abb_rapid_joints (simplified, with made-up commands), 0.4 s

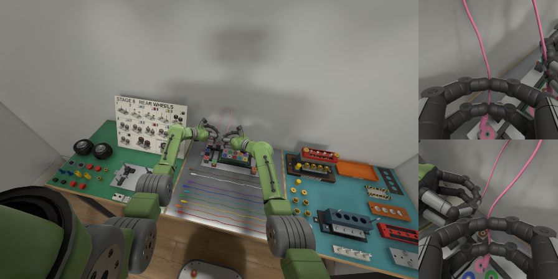R joints -11 3 54 33 59 -49 48, 708 44 986, 64 61 -47, 69 -72 0, 0, tips 18 -6 132, 18 6 132, -18 6 132, -18 -6 132. L joints 8 20 33 32 77 -66 32, 747 111 963, 61 -64 -47, -72 -69 0, 0, tips 18 6 132, 18 -5 132, -18 -6 132, -18 6 132. Torso joints 787. Base. Camera 111 17 1631, 65 14 -75, 21 -98 0
T_ROB_R: MoveAbsJ [-10.6,2.7,54.4,32.7,59.0,-49.1,48.3], v10, fine, tool0;
T_ROB_R: g_MoveTo 0.0;
T_ROB_R: Set_thumb [18.3,-6.0,131.9];
T_ROB_R: Set_index [18.4,6.1,131.8];
T_ROB_R: Set_middle [-18.4,6.4,131.7];
T_ROB_R: Set_ring [-18.4,-6.0,131.9];
T_ROB_L: MoveAbsJ [8.2,20.4,32.8,32.3,77.4,-66.4,32.2], v10, fine, tool0;
T_ROB_L: g_MoveTo 0.0;
T_ROB_L: Set_thumb [18.3,6.4,131.6];
T_ROB_L: Set_index [18.4,-5.3,131.7];
T_ROB_L: Set_middle [-18.4,-6.2,131.8];
T_ROB_L: Set_ring [-18.4,6.0,131.7];
Set_torso [786.6];
Set_base [0.0,0.0,0.0];

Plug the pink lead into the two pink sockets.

T_ROB_R: MoveAbsJ [-10.6,2.5,54.5,32.8,59.0,-49.2,48.3], v10, fine, tool0;
T_ROB_R: Set_thumb [18.3,0.2,127.7];
T_ROB_R: Set_index [18.4,-3.0,126.6];
T_ROB_R: Set_middle [-18.4,-2.8,126.3];
T_ROB_R: Set_ring [-18.4,3.5,126.4];
T_ROB_L: MoveAbsJ [7.7,18.7,33.9,33.3,76.9,-66.2,32.9], v20, fine, tool0;
T_ROB_L: g_MoveTo 0.6;
T_ROB_L: Set_thumb [18.3,0.3,127.6];
T_ROB_L: Set_index [18.4,3.8,125.7];
T_ROB_L: Set_middle [-18.4,3.1,126.4];
T_ROB_L: Set_ring [-18.4,-3.2,126.3];
Set_base [-0.1,0.0,0.0];
